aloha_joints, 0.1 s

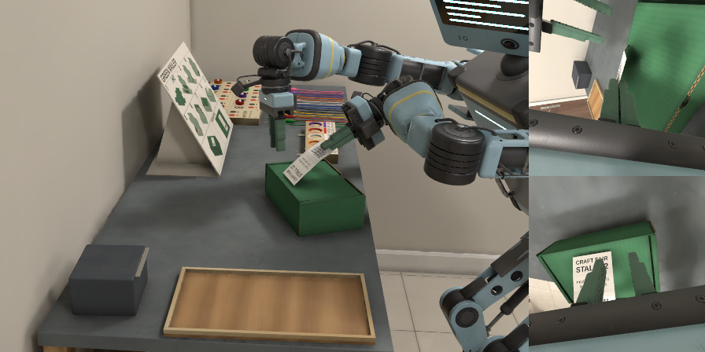R joints 135 0 -84 31 -81 101 -153, 670 -68 149, -4 13 -99, 10 -99 -13, 32. L joints 126 8 -86 108 35 -106 5, 567 -17 156, 86 10 -51, -51 -5 -86, 0. Torso joints 306. Base. Camera 980 1315 665, -18 -90 -39, -98 19 2
[2.207, 0.142, -1.493, 1.885, 0.612, -1.853, 0.085, 0.00, 2.354, 0.005, -1.472, 0.535, -1.420, 1.759, -2.677, 0.29, 0.306, 0.000, 0.000, 0.000]

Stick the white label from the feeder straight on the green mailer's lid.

[2.180, 0.137, -1.515, 1.919, 0.587, -1.874, 0.121, 0.00, 2.351, 0.017, -1.473, 0.568, -1.423, 1.749, -2.659, 0.29, 0.306, 0.000, 0.000, 0.000]
